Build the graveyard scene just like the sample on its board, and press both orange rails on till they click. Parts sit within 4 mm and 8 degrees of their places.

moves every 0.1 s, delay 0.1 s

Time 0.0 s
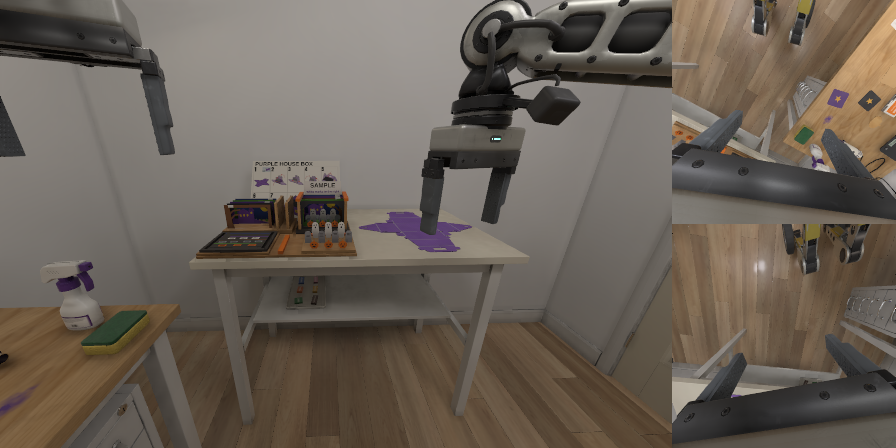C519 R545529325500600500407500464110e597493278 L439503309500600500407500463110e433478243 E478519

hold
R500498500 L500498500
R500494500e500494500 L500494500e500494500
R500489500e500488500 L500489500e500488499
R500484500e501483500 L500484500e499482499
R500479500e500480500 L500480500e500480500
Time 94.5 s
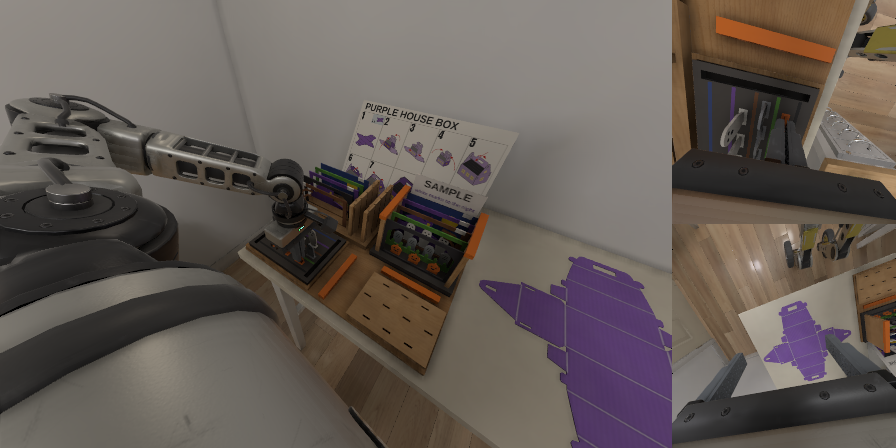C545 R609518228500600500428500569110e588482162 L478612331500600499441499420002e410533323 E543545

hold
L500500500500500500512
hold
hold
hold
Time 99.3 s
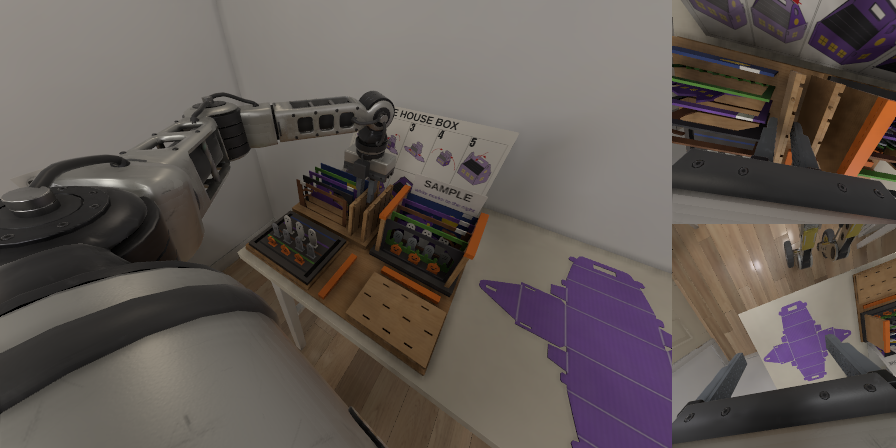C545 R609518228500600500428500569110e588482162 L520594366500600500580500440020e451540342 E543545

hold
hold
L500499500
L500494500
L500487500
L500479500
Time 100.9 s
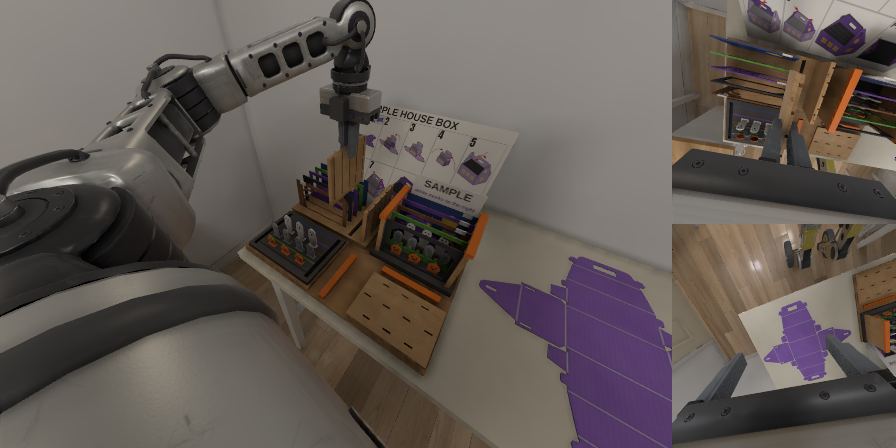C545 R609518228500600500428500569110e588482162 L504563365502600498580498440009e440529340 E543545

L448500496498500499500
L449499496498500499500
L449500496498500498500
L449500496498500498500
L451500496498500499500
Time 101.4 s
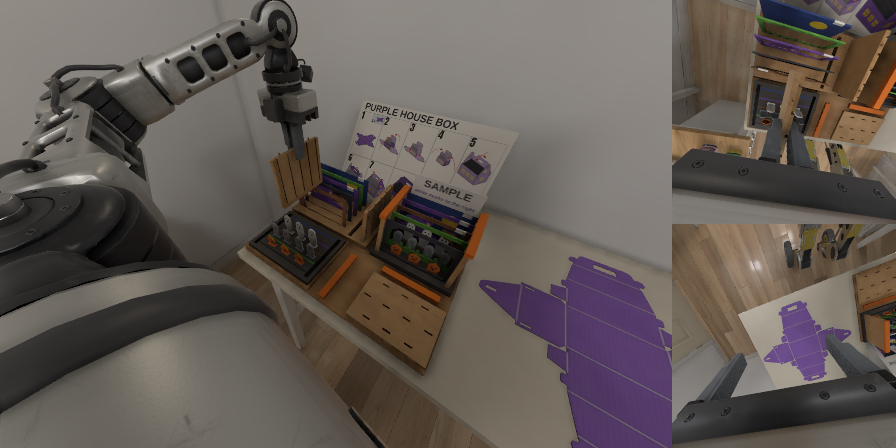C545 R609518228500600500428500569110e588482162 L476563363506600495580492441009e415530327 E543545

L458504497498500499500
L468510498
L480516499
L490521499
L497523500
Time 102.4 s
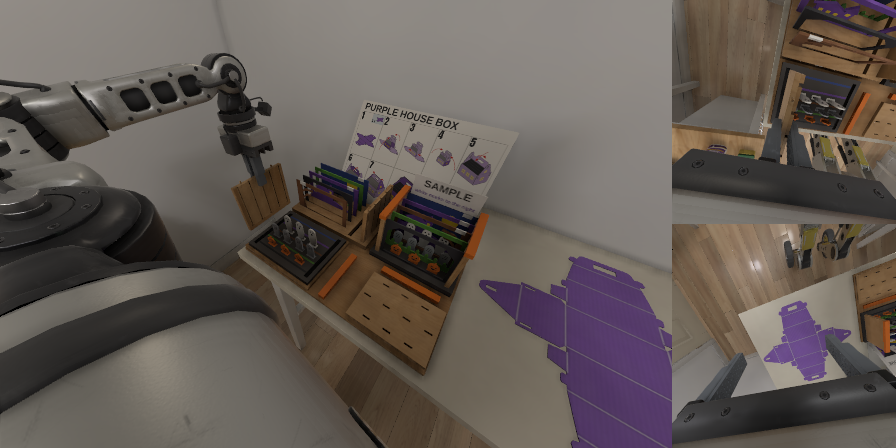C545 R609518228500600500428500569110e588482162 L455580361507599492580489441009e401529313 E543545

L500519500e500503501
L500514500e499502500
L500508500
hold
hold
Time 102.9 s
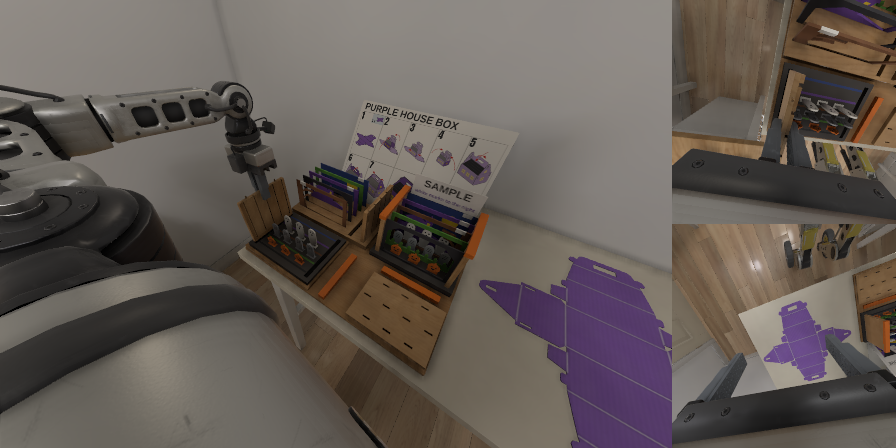C545 R609518228500600500428500569110e588482162 L455589361507599492580489441009e401530313 E543545

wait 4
L500501499
L500503499
L500503500
L500501502
L499500503
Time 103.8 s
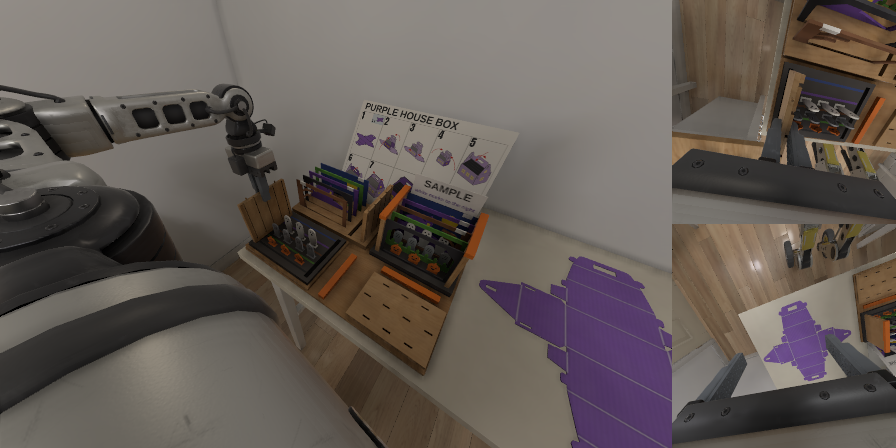C545 R609518228500600500428500569110e588482162 L455590361507599492580489441009e401530313 E543545

L499501502
L502502499502500502500
L504503496504500505500
L504505495505500505500
L504505495505500504500
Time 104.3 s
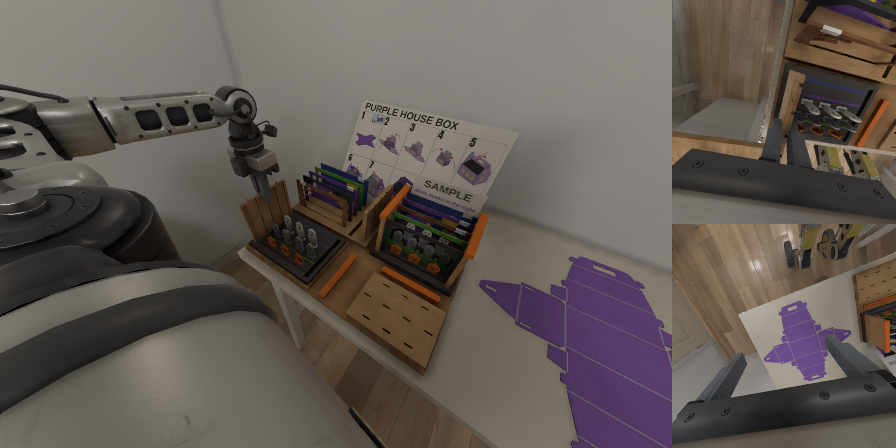C545 R609518228500600500428500569110e588482162 L455591361504600495580494441009e402530314 E543545

L502503497
L501501499
hold
hold
L500500499500500500511
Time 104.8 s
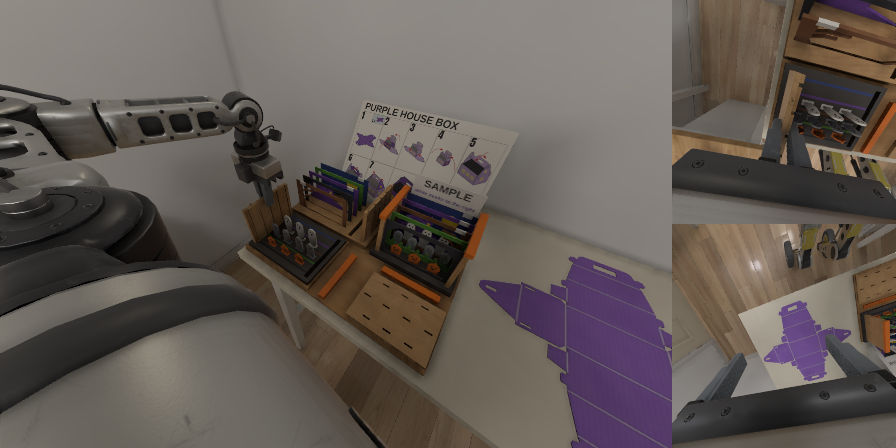C545 R609518228500600500428500569110e588482162 L456593360500600499580499441009e402530314 E543545

hold
L500500500
hold
L500499500
L500493500
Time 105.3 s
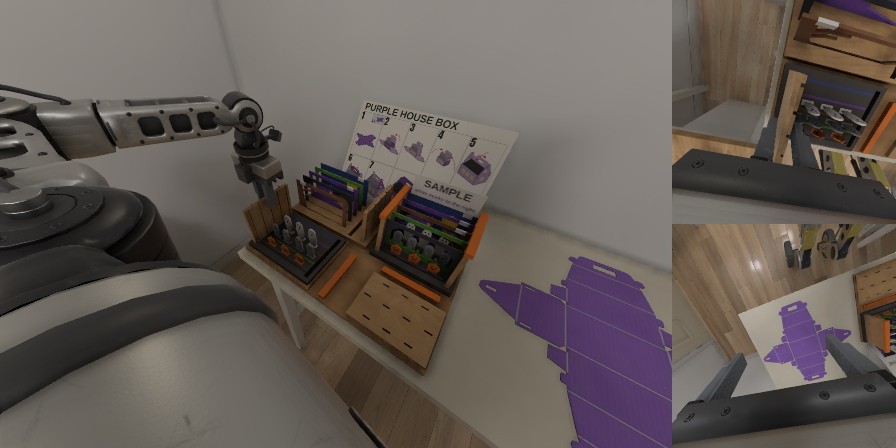C545 R609518228500600500428500569110e588482162 L456593360500600499580499441020e402530314 E543545

L500486500
L500478500
L501472500
L508476500
L517486500
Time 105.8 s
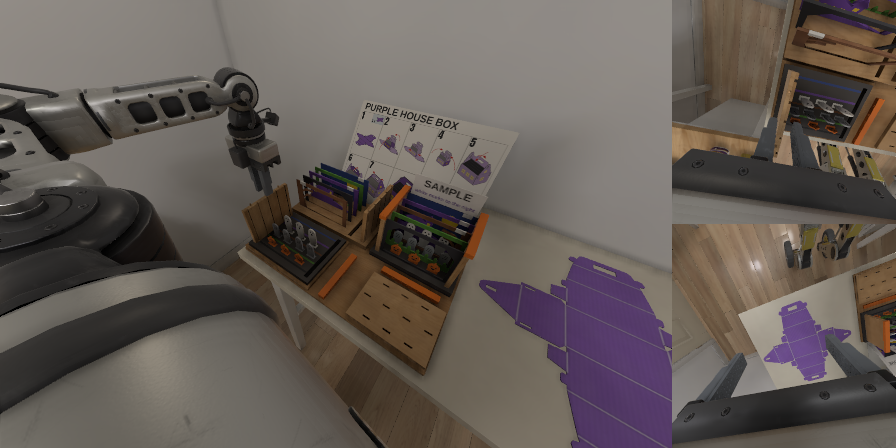C545 R609518228500600500428500569110e588482162 L457582360501600500580499441020e401530313 E543545

L531495501
L542500501
L549502500
L551502500
L552502501
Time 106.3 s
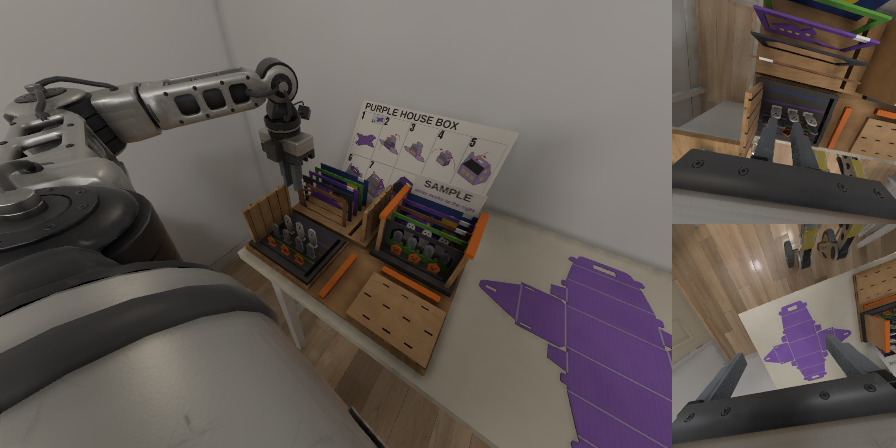C545 R609518228500600500428500569110e588482162 L478580360500600499580499441020e412531325 E543545

L552502501
L552503501e542501523
L552503500e544499520
L552502500
L551502501
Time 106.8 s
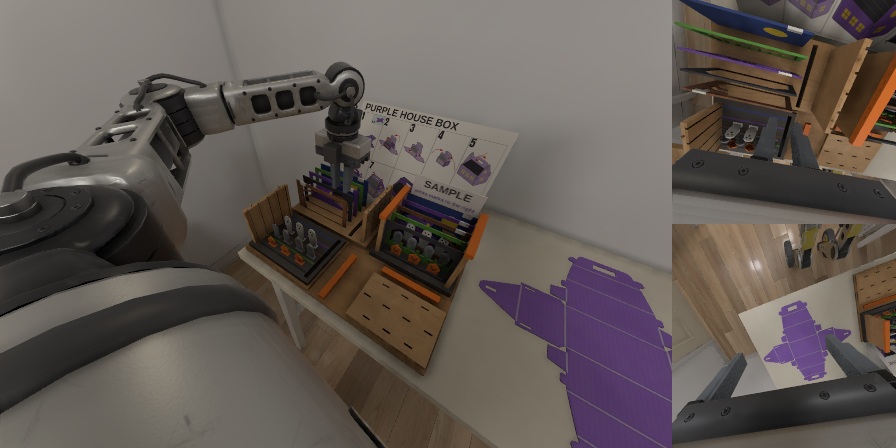C545 R609518228500600500428500569110e588482162 L506582360500600499580500441020e435533338 E543545

L547502501
L540503500
L527506500
L514509500
hold
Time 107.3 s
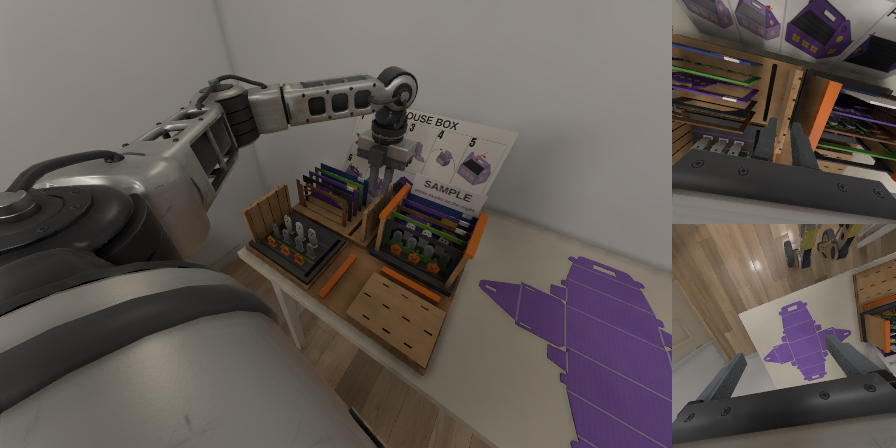C545 R609518228500600500428500569110e588482162 L527584360500600499580500441020e457534343 E543545

hold
hold
L500500500
L500501501
L500504500
L500509500
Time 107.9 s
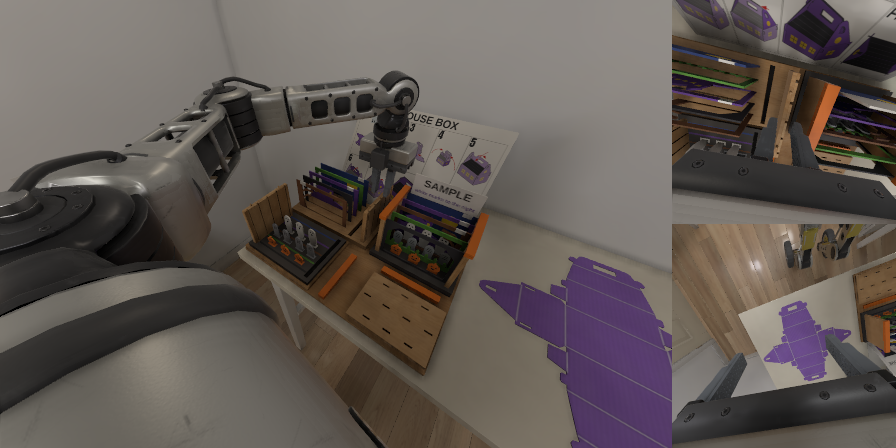C545 R609518228500600500428500569110e588482162 L528585360500600500580499441020e458535343 E543545

L500516500
L500520500
L500517500
L500511500500500500480
L500505500
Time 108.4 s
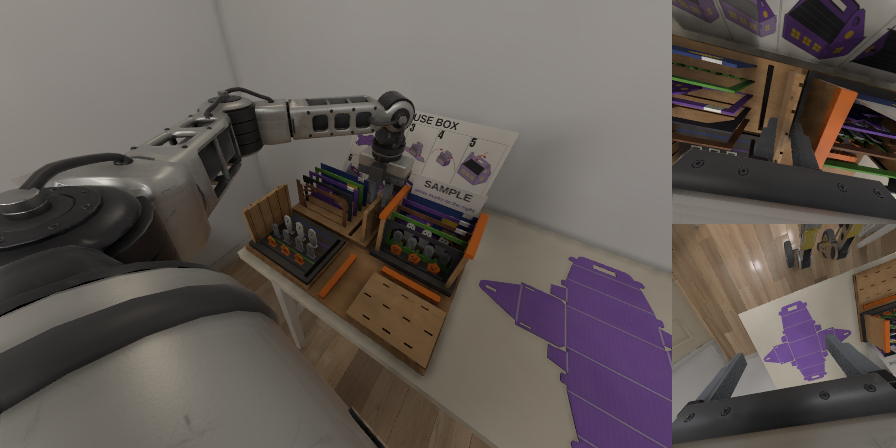C545 R609518228500600500428500569110e588482162 L528594360500600499580499441020e458538342 E543545

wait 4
L500500500
L500495500
L500488500
L500478500
L500470500
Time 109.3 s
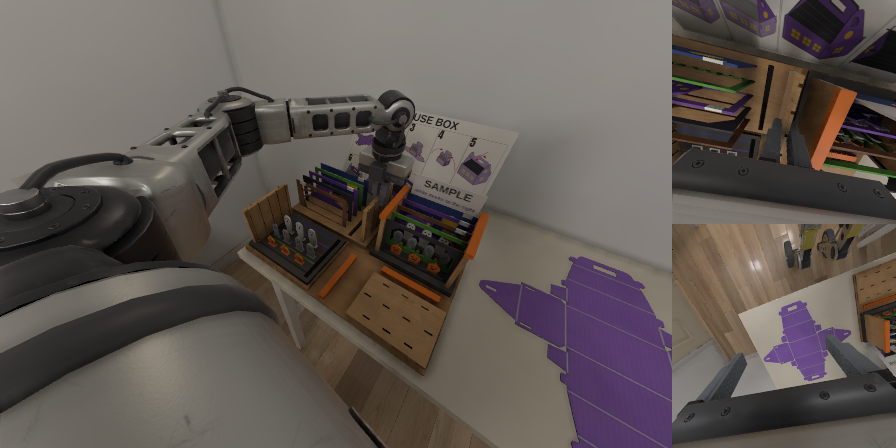C545 R609518228500600500428500569110e588482162 L528592360500600499580499441009e458537342 E543545

L500460500
L500452500
L499448499500502500500
L498450498500506500500
L494462495500517500500
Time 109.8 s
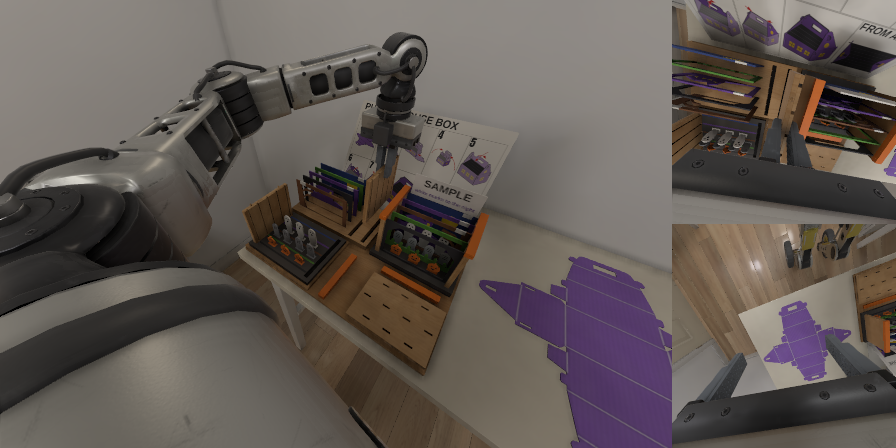C545 R609518228500600500428500569110e588482162 L527569360500600499580499440009e459529343 E543545

L490476491500529500500e490483498
L487487489500534500500e486487498
L487493489500535500500e485494498
L487498489500536500500
L487500489500536500500
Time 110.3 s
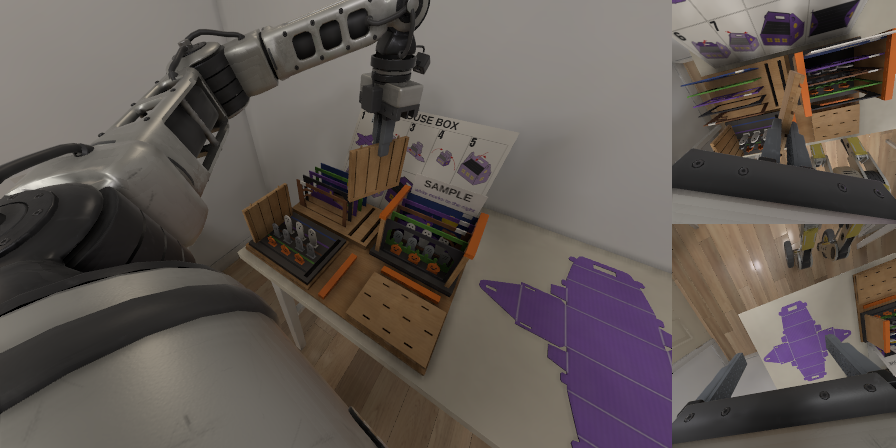C545 R609518228500600500428500569110e588482162 L522556356500600500540500408009e454522342 E543545

L487500488500536500500
L487500488500536500500
L487500489500536500500
L487500489500536501500
L487500489500536501500
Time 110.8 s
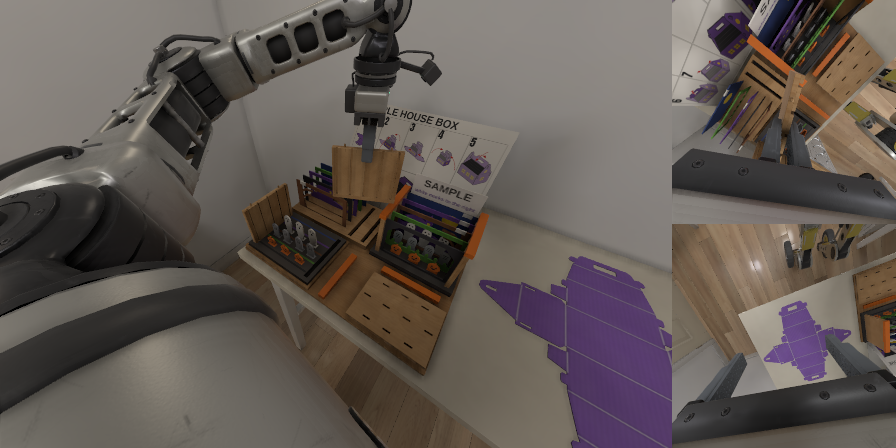C545 R609518228500600500428500569110e588482162 L515556349500600500472500404009e446524341 E543545

L486500489499536501500
L486500489499536502500
L486500489500536502500e491498497
L487499489500536503500
L487499489500535503500
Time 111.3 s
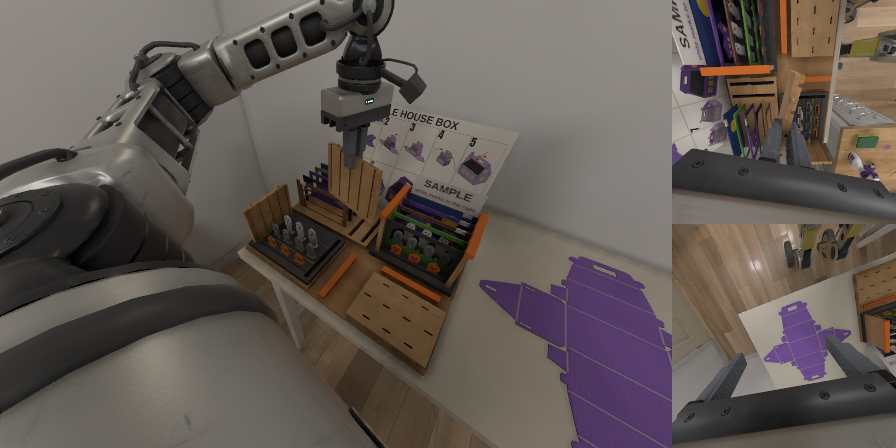C545 R609518228500600500428500569110e588482162 L507557343498600500418498444009e440525339 E543545

L486500489500535503500
L486500489500536503500
L487500489499536503500
L487501490499536503500
L487505490500535503500
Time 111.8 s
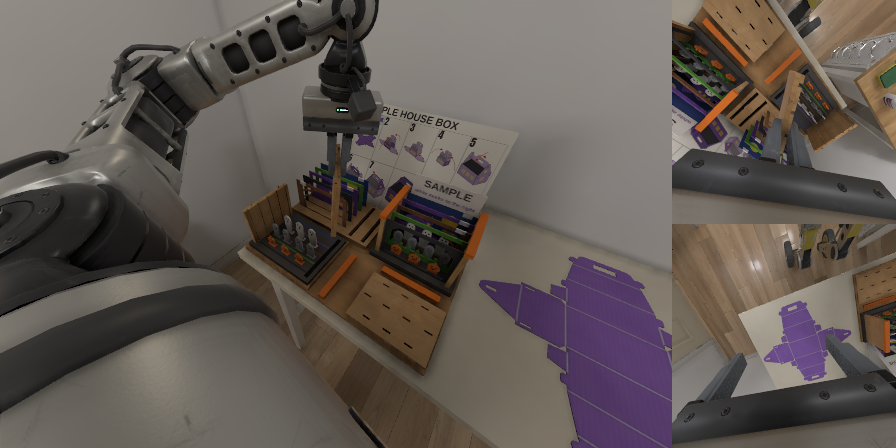C545 R609518228500600500428500569110e588482162 L500557337493600503401493508009e435526338 E543545

L487509490500533502500
L491515492500526502500
L494520495500517502500
L497523498500508501500
L499524500e493502496
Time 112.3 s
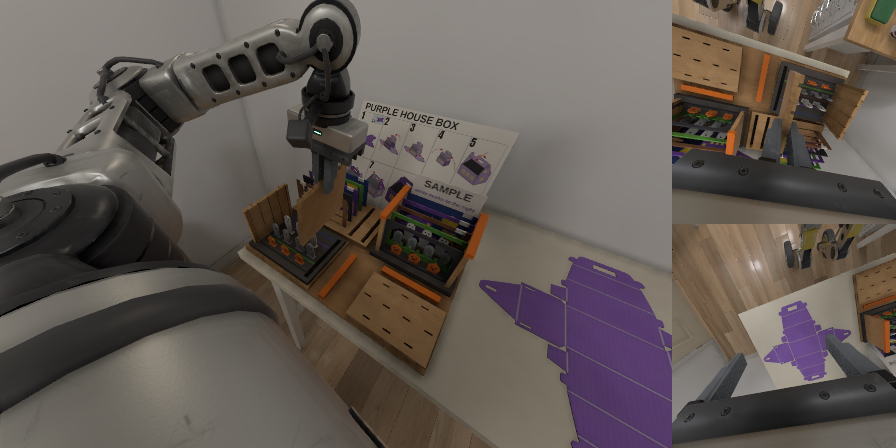C545 R609518228500600500428500569110e588482162 L494563333492599508419489558009e429529336 E543545

L500524500
L501523500
L500524500
L500524500
L500524500
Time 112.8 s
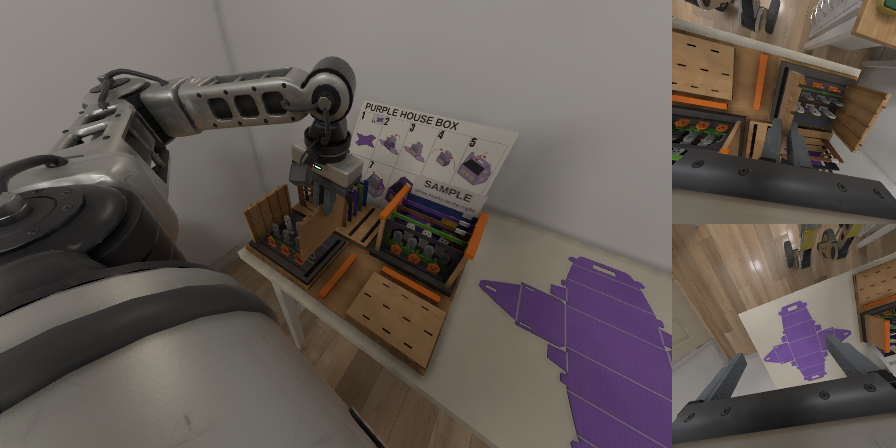C545 R609518228500600500428500569110e588482162 L494577333492599508420489559009e427531335 E543545

L500523500
L500520500
L500515499
L500508499
hold
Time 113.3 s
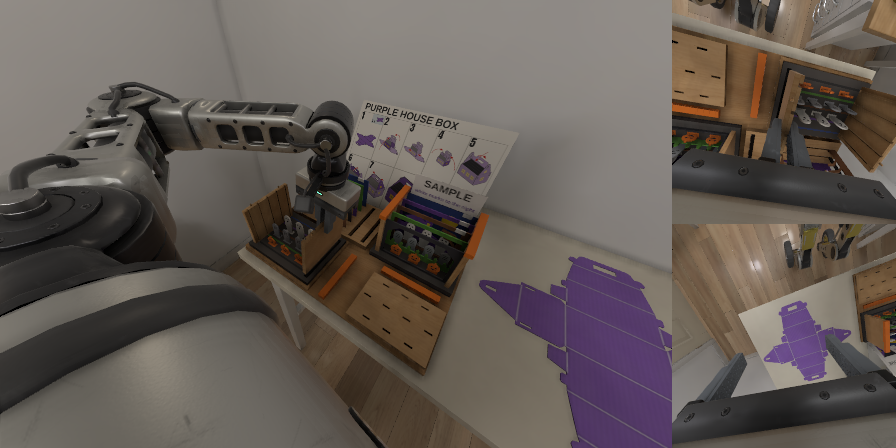C545 R609518228500600500428500569110e588482162 L494589333492599508420489559009e426534334 E543545

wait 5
L500501500
L500502499500500499500
L500502498
L501501497
L501500497
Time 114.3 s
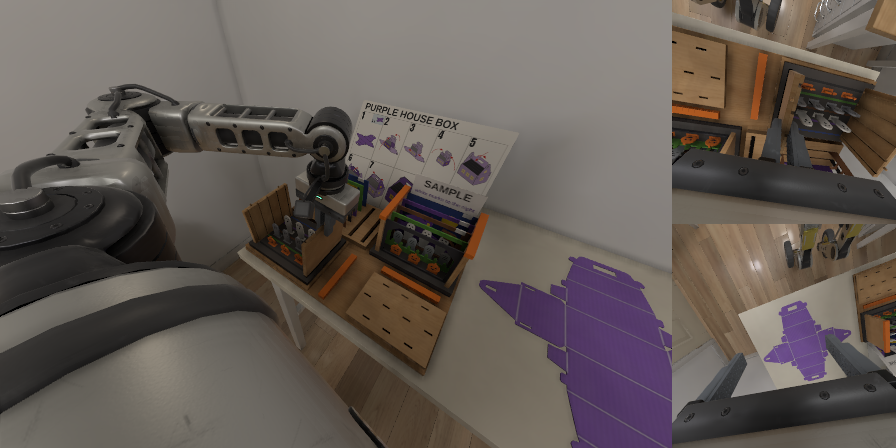C545 R609518228500600500428500569110e588482162 L494590332493599508420490559009e426534334 E543545

L501500498499500500500
L499502501497500498500
L497504503495500496500
L495505504495500495500
L496505505495500495500
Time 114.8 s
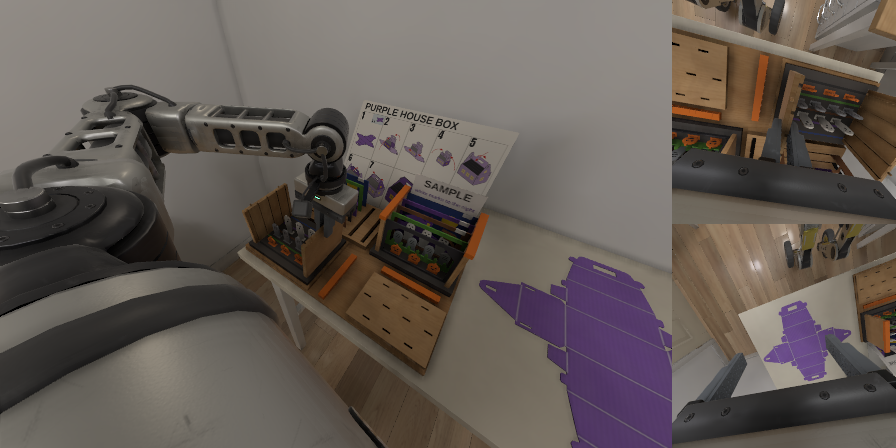C545 R609518228500600500428500569110e588482162 L493591332496600504420494559009e424534333 E543545

L497503503497500497500
hold
hold
hold
L500500501500500500511
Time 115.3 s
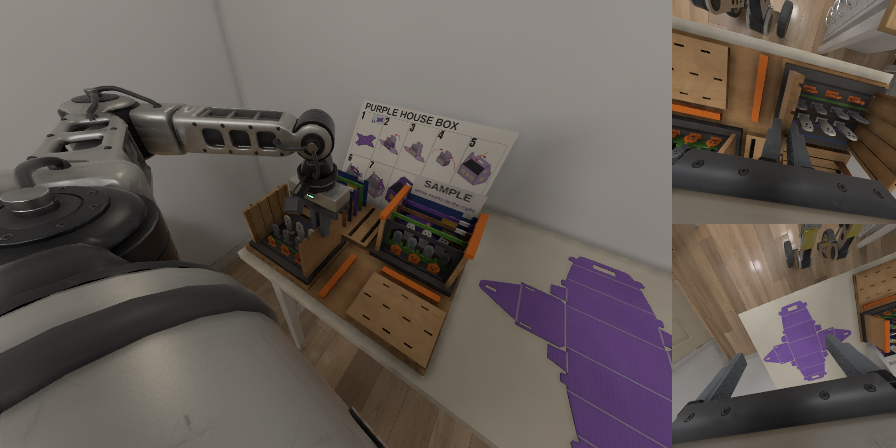C545 R609518228500600500428500569110e588482162 L492592333500600500420500559009e420534330 E543545

hold
L500500500
hold
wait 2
L500496500
L500490500
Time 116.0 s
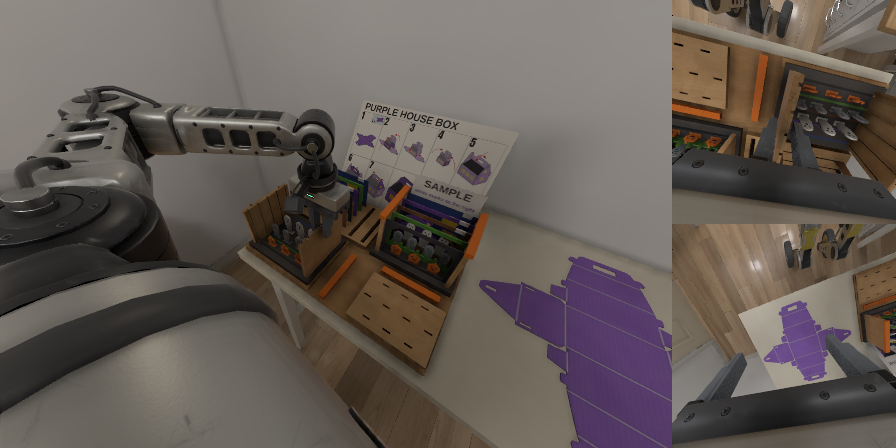C545 R609518228500600500428500569110e588482162 L492592334500600500420500559020e420534331 E543545

L500481500
L500471500
L500473504500495500500
L499485512500486500500
L498496520500477500500
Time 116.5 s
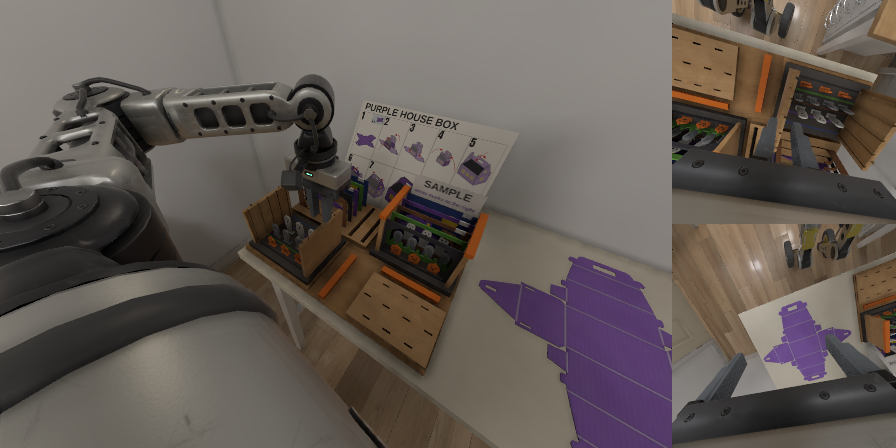C545 R609518228500600500428500569110e588482162 L492581335501600500416501555020e420532331 E543545

L498502527500469500500
L498505531500464501494
L498506532500463501500
L498506531500464500500
L498506531500464500500
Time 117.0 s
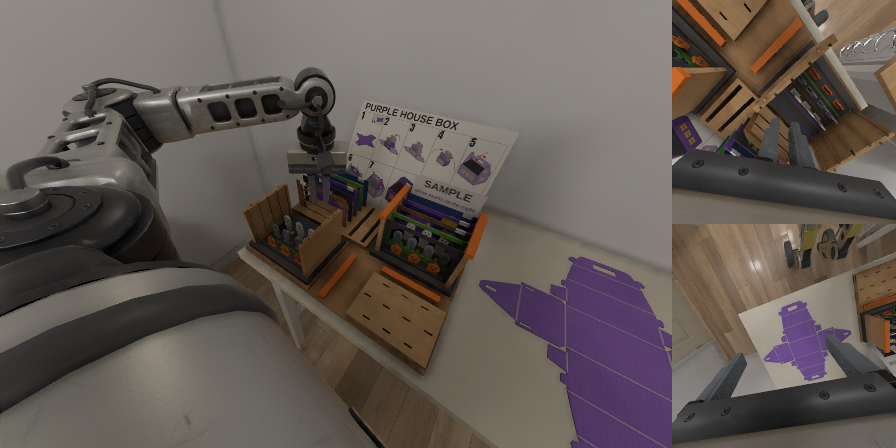C545 R609518228500600500428500569110e588482162 L491582351500600500400500495014e421533332 E543545

L497506531500464500500e506499504
L498506531501464500500e507498505
L498506530501465500500
L498506528500467500500
L498507522500475500500
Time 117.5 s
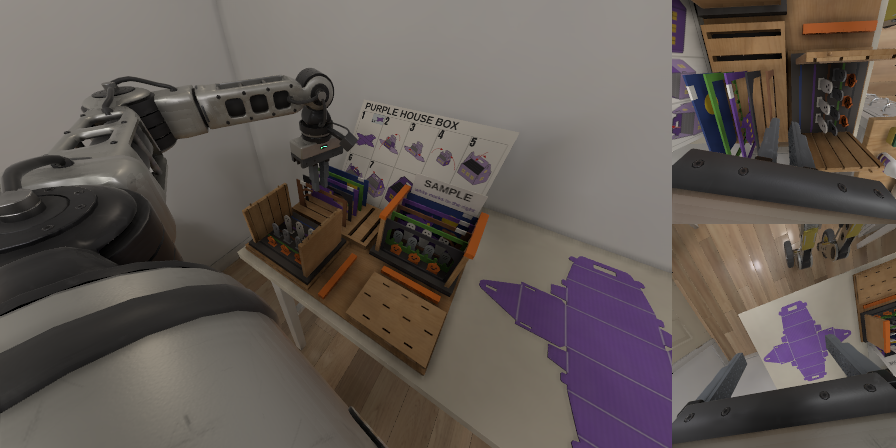C545 R609518228500600500428500569110e588482162 L490585367500600499425500433014e425533334 E543545

L499509513501485500500
L499508506501493500500
hold
hold
hold
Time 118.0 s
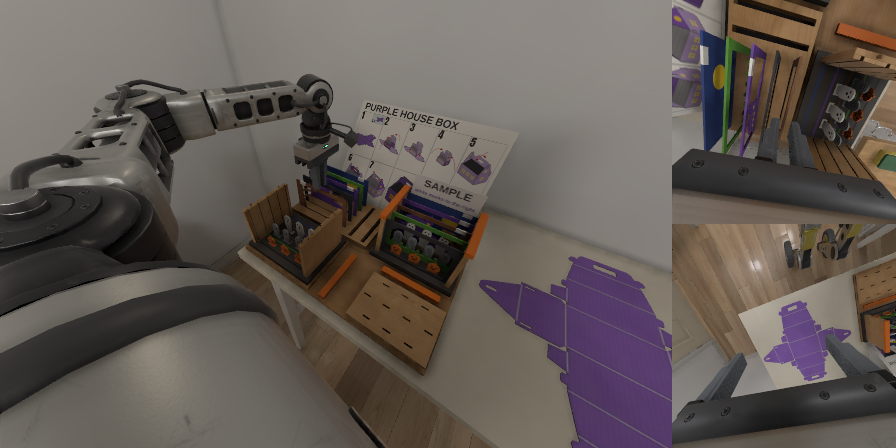C545 R609518228500600500428500569110e588482162 L489589373500600500441500419014e428534335 E543545

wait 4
L501503500
L501508500
L500514500
L500517500
L500515500
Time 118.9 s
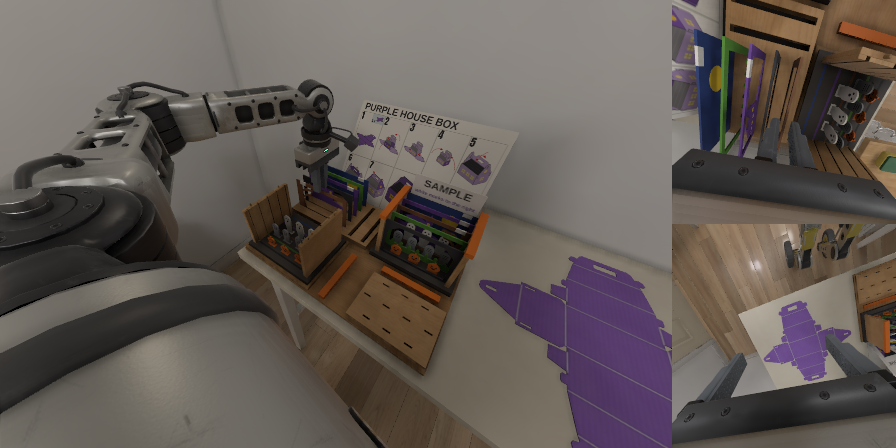C545 R609518228500600500428500569110e588482162 L490592373500600500441500420014e428535335 E543545

L500510500500500500486
L500505499
hold
hold
hold
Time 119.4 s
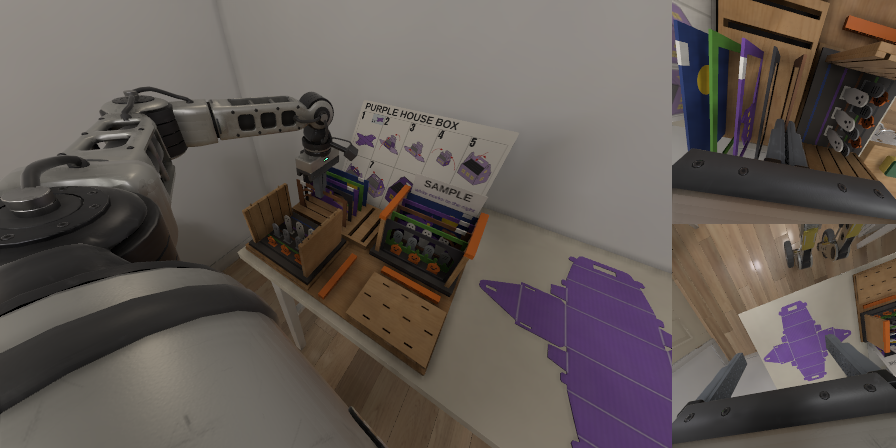C545 R609518228500600500428500569110e588482162 L490596373500600500441500420002e428536335 E543545

hold
L500500500
L500495500
L500487500
L500478500
L500471500
L500460500
L500452500500499500500
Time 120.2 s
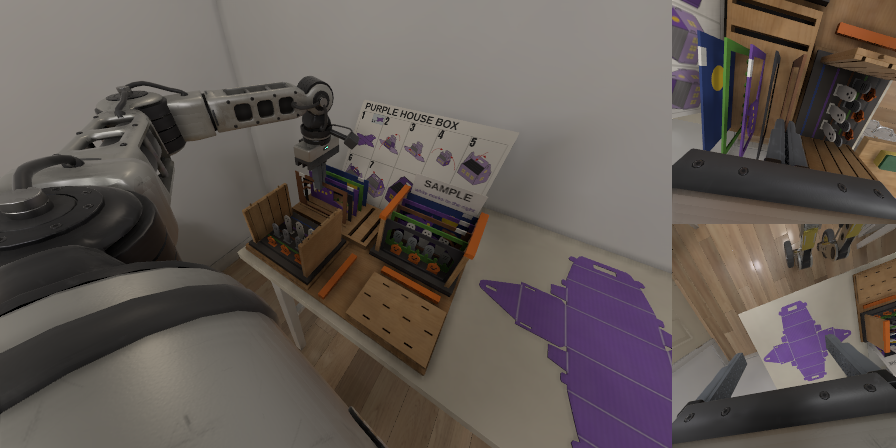C545 R609518228500600500428500569110e588482162 L490588373500600500441500420002e428534335 E543545

L500449499500496500500
L499453497500490501500
L497466494500479501500
L496480492500469500500
L495490492500465500500e493496496
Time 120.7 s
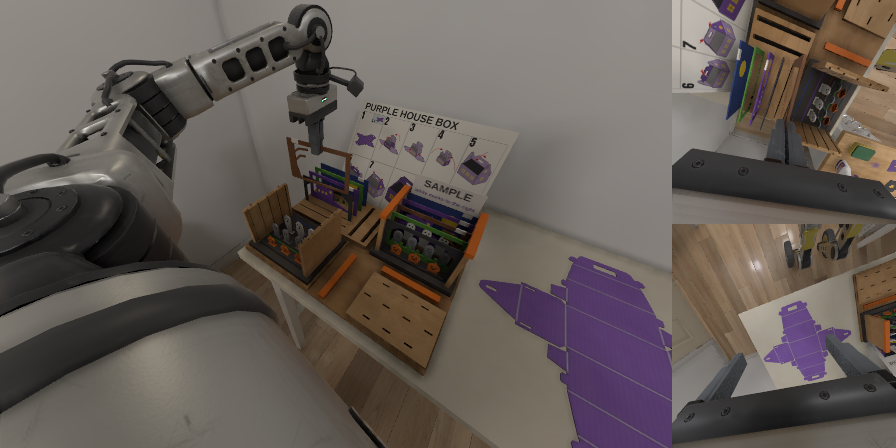C545 R609518228500600500428500569110e588482162 L489563371500600500455500410002e430529336 E543545

L494495491499464500500e492497496
L495498490499464500500e491498495
L495500490500464500500
L495500491500463500500
L494500491500463500500
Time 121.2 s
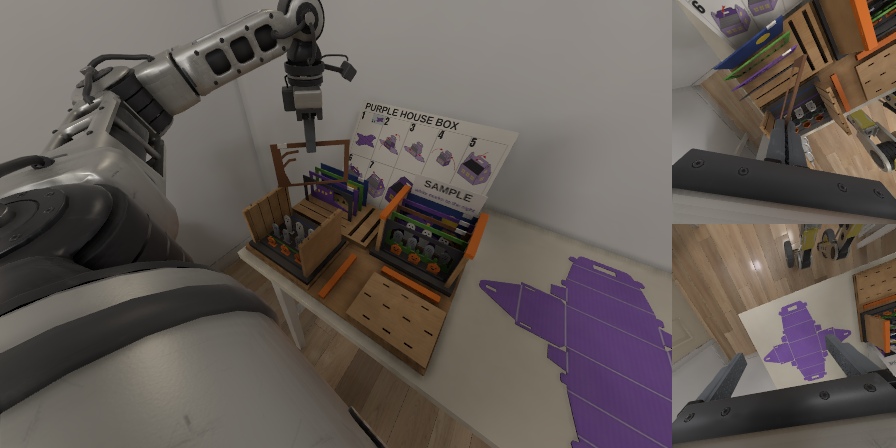C545 R609518228500600500428500569110e588482162 L486560366500600500521500402002e426528334 E543545

L495500491500464501500
L495500491500464501500
L495500491500464501500
L494500491500463502500
L494500490500463502500
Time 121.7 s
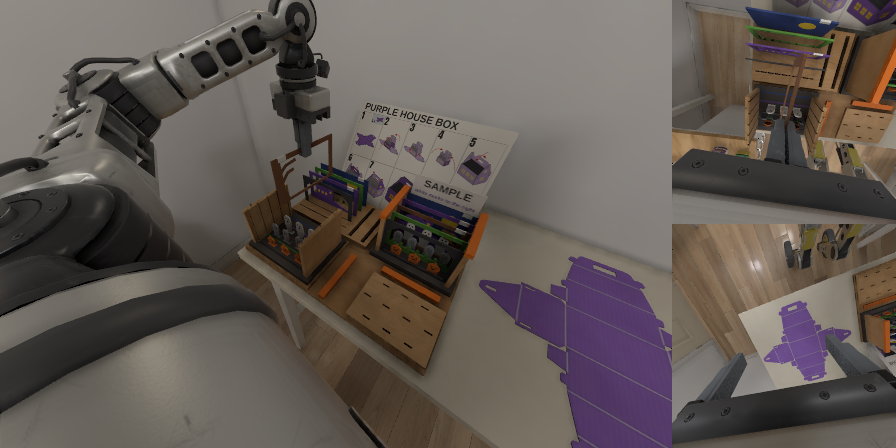C545 R609518228500600500428500569110e588482162 L483560361499600500579501439002e422528332 E543545

L494500490500464502500
L494500490499464503500
L494500490499464503500
L494500491500463503500
L494500490500463503500
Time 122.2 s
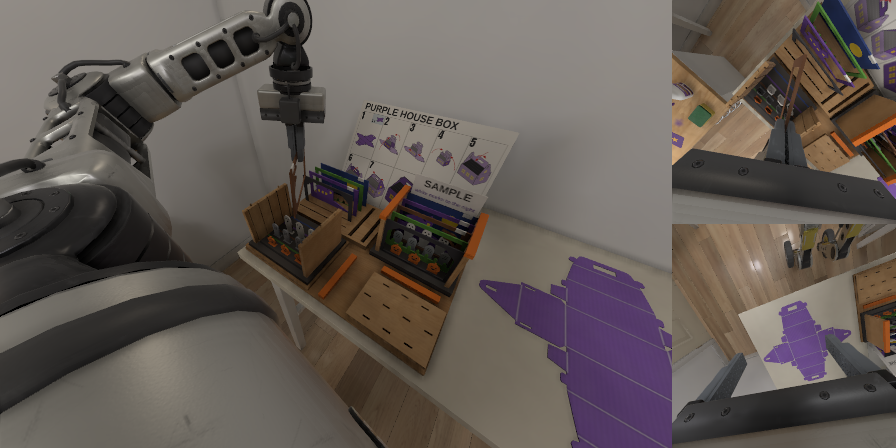C545 R609518228500600500428500569110e588482162 L480560356495600497600505503002e420529330 E543545

L495500490499464503500
L495501490499464503500
L495503490499465503500
L495505491500469503500
L497508495500479502500
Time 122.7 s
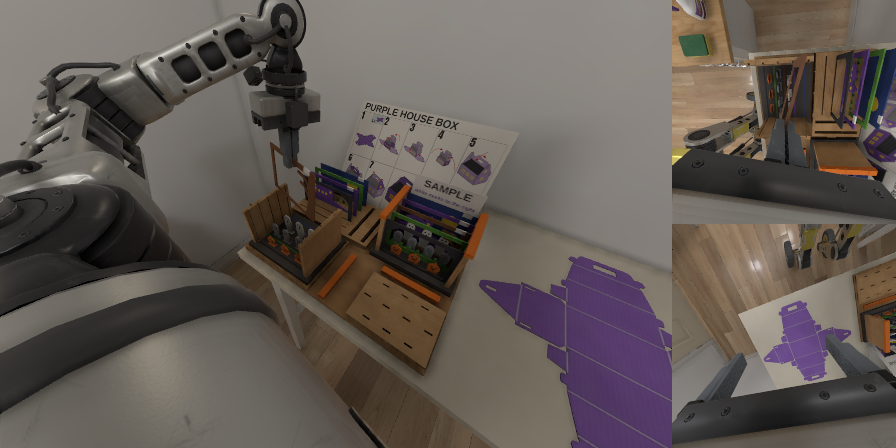C545 R609518228500600500428500569110e588482162 L477561350493599492575511565002e417529329 E543545

L499510497499489501500
L500507499
L500502500500499500500
hold
hold
hold
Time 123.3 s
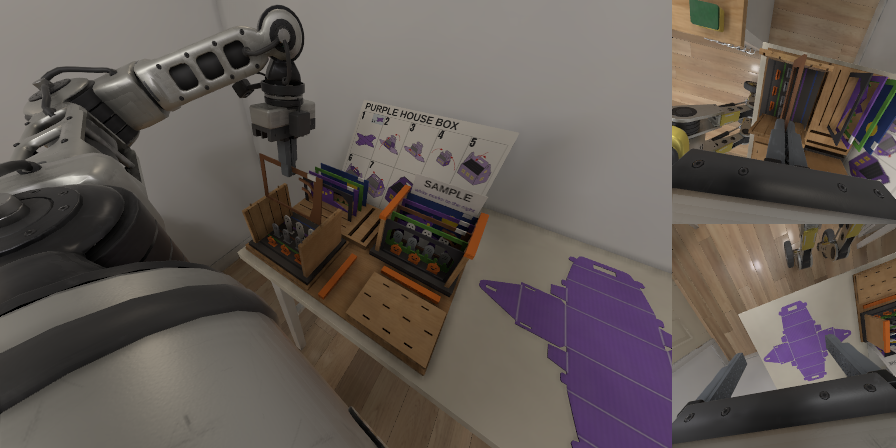C545 R609518228500600500428500569110e588482162 L476564349493599490559512580002e416530328 E543545

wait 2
L500502500
L500504500
L500503501
hold
L501501502
hold
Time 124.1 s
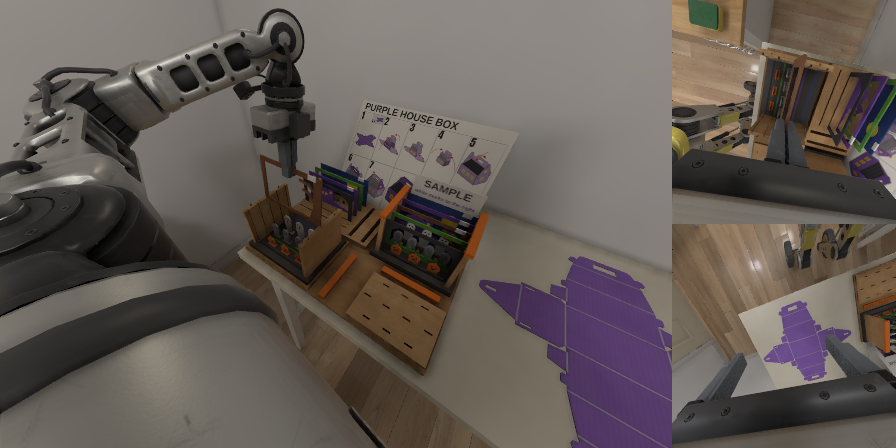C545 R609518228500600500428500569110e588482162 L476565349493599490559512580002e416530328 E543545

L501501502
L501500501501500499500
L499501499503500498500
L497502496505500496500
L498502497
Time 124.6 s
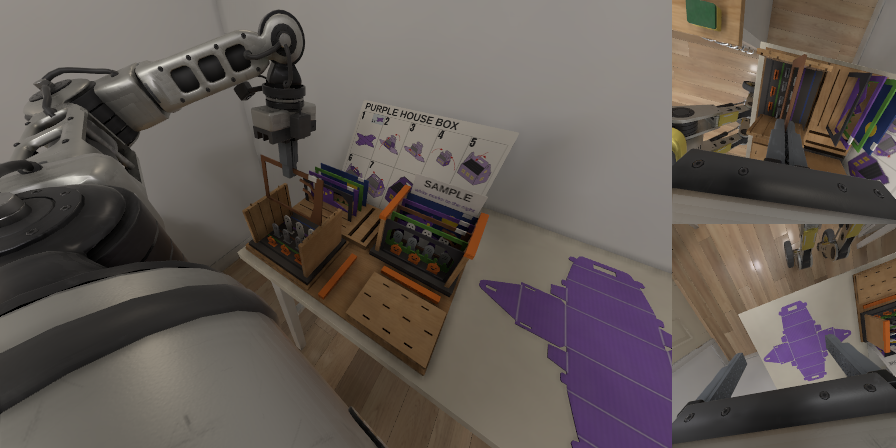C545 R609518228500600500428500569110e588482162 L476566349494599492559511580002e415530327 E543545

hold
hold
L499504498502500498500
L497508496505500497500
L497517496504500497500
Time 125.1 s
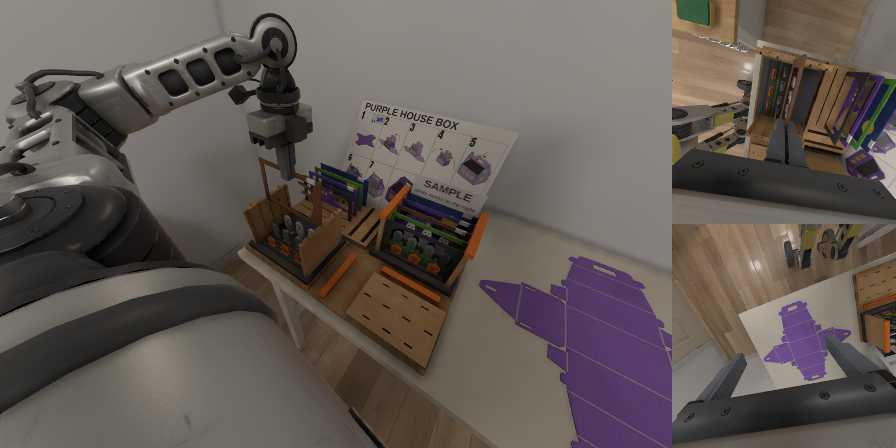C545 R609518228500600500428500569110e588482162 L475567348497600495559505580002e412530325 E543545

L498526497502500498500
L499534499
L500538500
L500535500
L500530500
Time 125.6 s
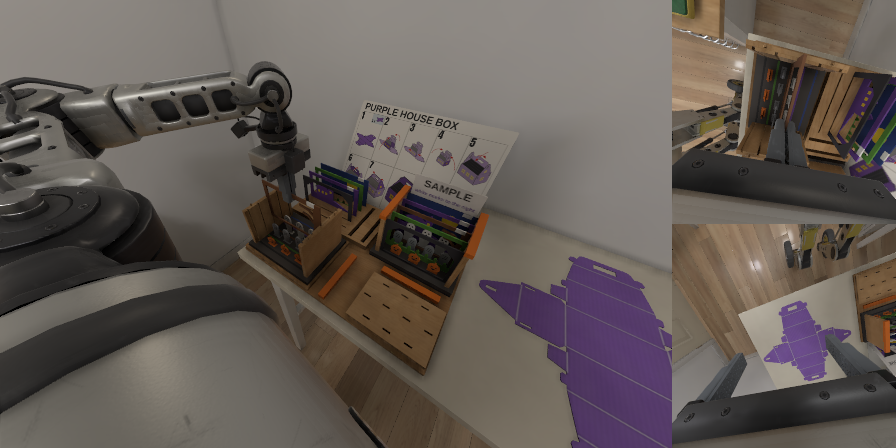C545 R609518228500600500428500569110e588482162 L474582347500600499559500580002e407530320 E543545

L500522500
L500514500
L500506500
hold
hold
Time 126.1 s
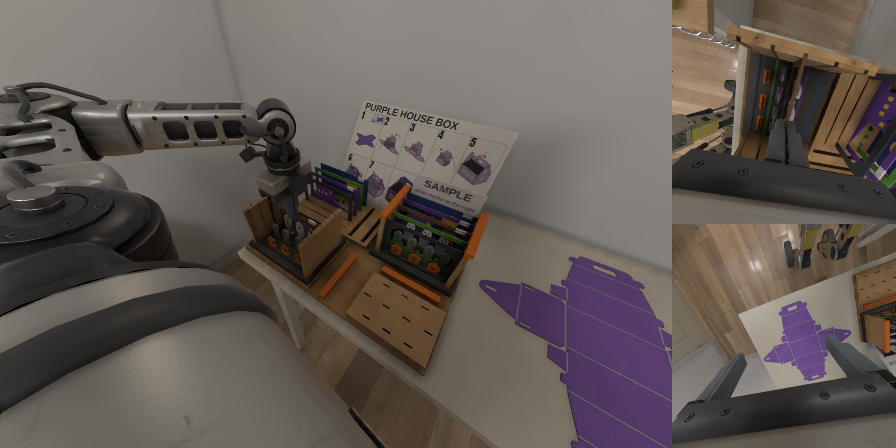C545 R609518228500600500428500569110e588482162 L474592347500600500559500580002e408531321 E543545

L500500500500500500512
hold
hold
hold
L500497500
L500491500
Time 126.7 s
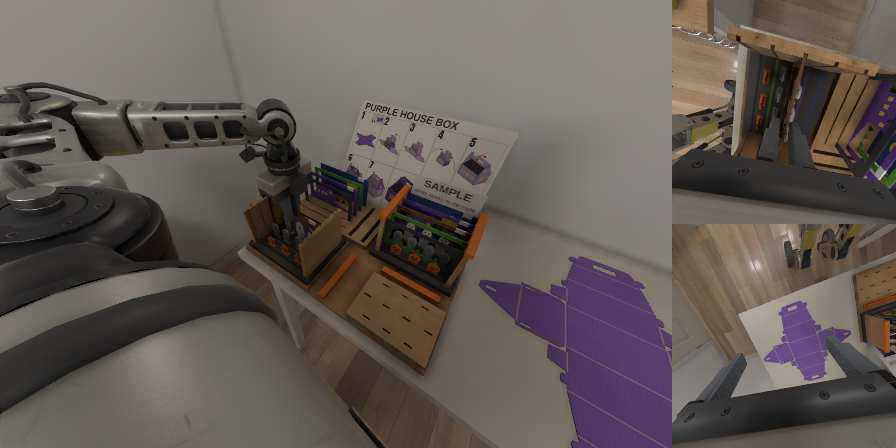C545 R609518228500600500428500569110e588482162 L474592347500600500559500580014e408531321 E543545

L500483500
L500476500
L503478504
L507486512
L514496523
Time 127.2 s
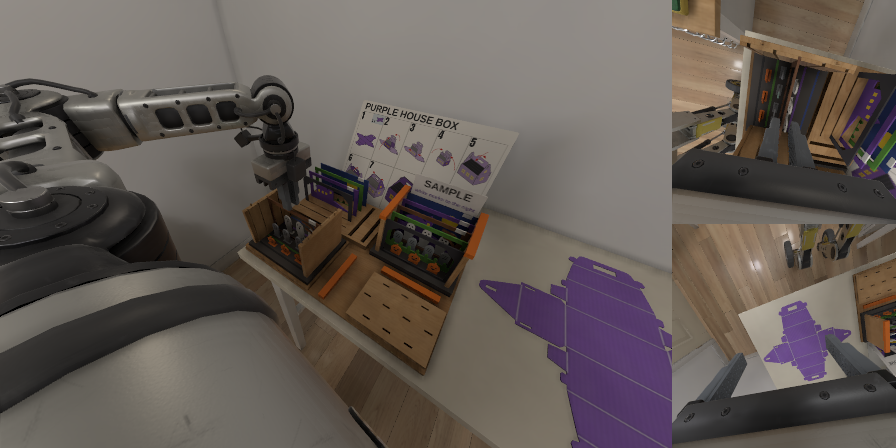C545 R609518228500600500428500569110e588482162 L475583348500600500559500580014e408531321 E543545

L521503533
L524506540
L526507543
L525508541501500500500
L522508537
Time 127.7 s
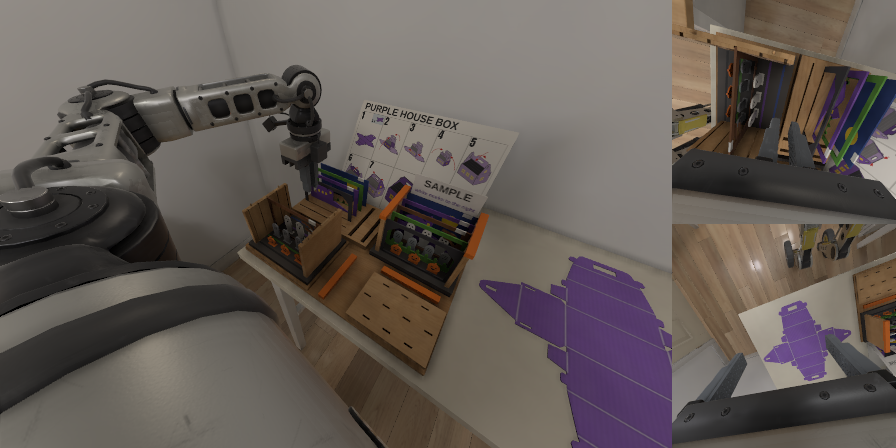C545 R609518228500600500428500569110e588482162 L486584366500600499559501580014e422534332 E543545

L517509528
L510510516
L504508507e505499502
hold
L500500501
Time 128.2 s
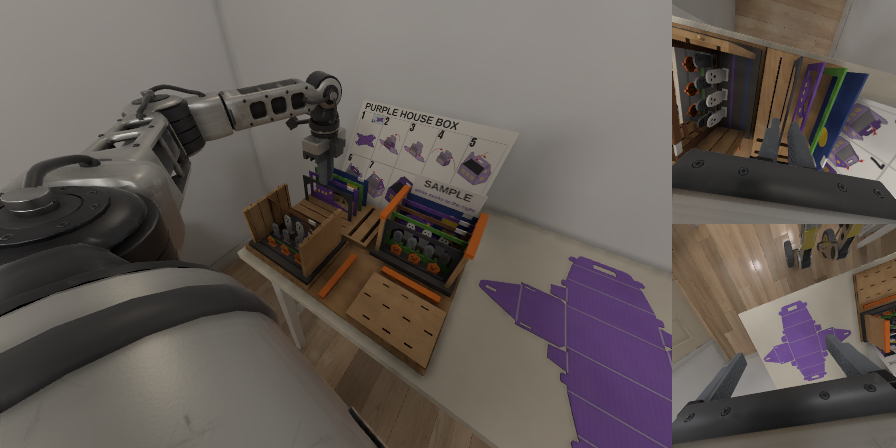C545 R609518228500600500428500569110e588482162 L494589378500600500559500580014e434536338 E543545

hold
hold
L500504500
L500508500
L500513500
L500517500
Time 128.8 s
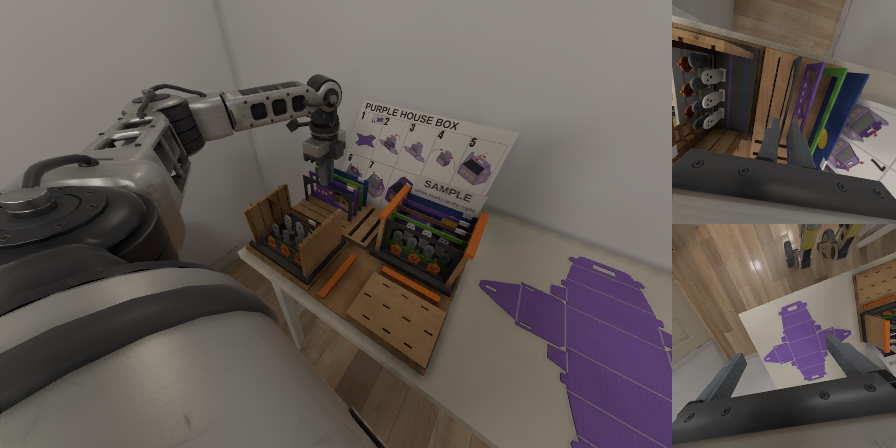C545 R609518228500600500428500569110e588482162 L494590378500600500559500580014e434536338 E543545

L500515500
L500510500
L500505500
hold
hold
